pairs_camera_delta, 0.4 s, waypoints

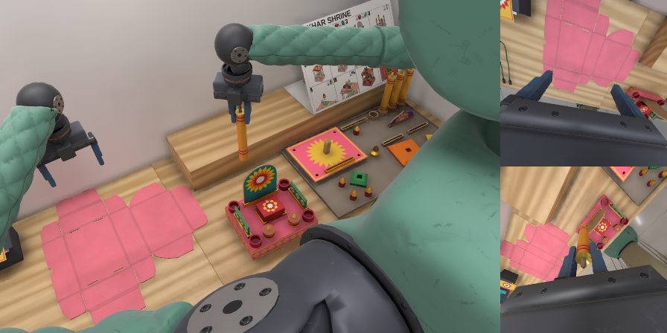R -24 -123 1022, 4 66 75, 98 12 -16, 24. L -427 9 994, 4 67 74, 83 -44 35, 110. Base. Camera 1043, -4 -67 -74

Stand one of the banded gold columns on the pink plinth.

R: position x=-36 y=+69 z=+2 rotation rx=-0.8 ry=-0.7 rz=-0.3 grip=-23 | L: position x=-1 y=+1 z=+0 rotation rx=+0.1 ry=-0.1 rz=+0.0 | base forward=+0 left=+0 turn_left=+0.0
